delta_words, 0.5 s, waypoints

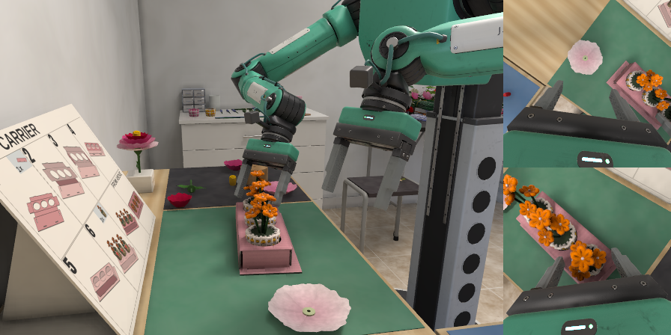R 12 280 789, -31 84 -45, -82 0 57, 86. L 150 186 542, -33 91 -25, -60 0 80, 86. Base. Camera 346, 0 27 96, 100 0 0

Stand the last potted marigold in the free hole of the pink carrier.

R right 31 up 87 away 45 L right 0
